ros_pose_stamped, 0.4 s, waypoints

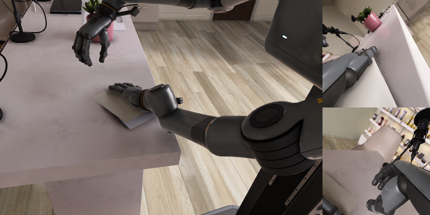R 476 -438 1046, 6 16 -99, 90 43 12, 33, tips 17 22 124, 26 71 125, 6 72 125, -15 72 121. L 375 -363 878, 19 -28 -94, -22 92 -31, 28, tips 58 -103 74, 33 -144 95, 6 -153 101, -22 -144 97. Camera 554 279 1419, -33 -72 -62, -93 35 9
right_pose: {position: {x: 0.4758, y: -0.4379, z: 1.0460}, orientation: {x: -0.529, y: -0.845, z: -0.084, w: 0.017}}
right_gripper: {position: 0.0330}
right_thumb: {thumb_x: 0.0169, thumb_y: 0.0221, thumb_z: 0.1236}
right_index: {index_x: 0.0258, index_y: 0.0715, index_z: 0.1245}
right_middle: {middle_x: 0.0056, middle_y: 0.0717, middle_z: 0.1246}
right_ring: {ring_x: -0.0148, ring_y: 0.0719, ring_z: 0.1212}
left_pose: {position: {x: 0.3755, y: -0.3629, z: 0.8783}, orientation: {x: -0.124, y: 0.978, z: -0.151, w: 0.076}}
left_gripper: {position: 0.0285}
left_thumb: {thumb_x: 0.0584, thumb_y: -0.1033, thumb_z: 0.0737}
left_index: {index_x: 0.0334, index_y: -0.1436, index_z: 0.0953}
left_middle: {middle_x: 0.0056, middle_y: -0.1528, middle_z: 0.1014}
left_ring: {ring_x: -0.0219, ring_y: -0.1441, ring_z: 0.0969}

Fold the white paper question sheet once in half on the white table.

right_pose: {position: {x: 0.4761, y: -0.4383, z: 1.0457}, orientation: {x: -0.529, y: -0.845, z: -0.083, w: 0.017}}
right_gripper: {position: 0.0334}
right_thumb: {thumb_x: 0.0170, thumb_y: 0.0223, thumb_z: 0.1239}
right_index: {index_x: 0.0258, index_y: 0.0710, index_z: 0.1250}
right_middle: {middle_x: 0.0056, middle_y: 0.0720, middle_z: 0.1250}
right_ring: {ring_x: -0.0152, ring_y: 0.0722, ring_z: 0.1212}
left_pose: {position: {x: 0.3750, y: -0.3618, z: 0.9186}, orientation: {x: -0.128, y: 0.978, z: -0.148, w: 0.079}}
left_gripper: {position: 0.0274}
left_index: {index_x: 0.0335, index_y: -0.1416, index_z: 0.0976}
left_middle: {middle_x: 0.0056, middle_y: -0.1530, middle_z: 0.1014}
left_ring: {ring_x: -0.0217, ring_y: -0.1438, ring_z: 0.0972}
